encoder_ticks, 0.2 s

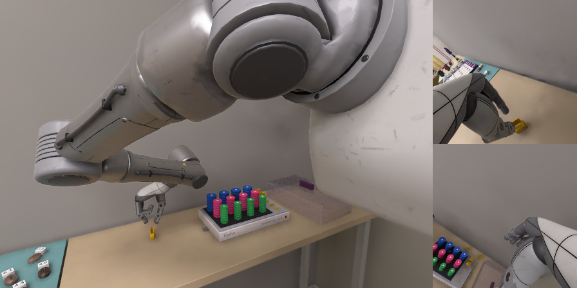R joints 91 72 -46 122 -95 99 -111, 486 -179 530, 0 0 -100, 100 0 0, 104, tips 9 -10 133, 25 112 135, 7 113 135, -11 113 131. L joints 53 44 -81 99 36 -100 139, 631 272 66, 1 4 -100, -39 -92 -4, 7, tips 16 -34 135, 17 -68 135, 7 -47 80, -11 -43 71. Torso joints 826. Base. Camera -109 379 466, 88 -42 -21, -43 -90 -2
3079,2868,1523,3432,969,3170,783,104,9,-10,133,25,112,135,7,113,135,-11,113,131,2653,2547,1124,3175,2458,907,3627,7,16,-34,135,17,-68,135,7,-47,80,-11,-43,71,826,0,0,2048

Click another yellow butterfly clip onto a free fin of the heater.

3079,2868,1523,3433,969,3170,784,104,9,-10,133,25,112,135,7,113,135,-11,113,131,2650,2546,1123,3175,2453,910,3631,7,16,-34,135,17,-68,135,6,-47,80,-11,-43,72,826,0,0,2048
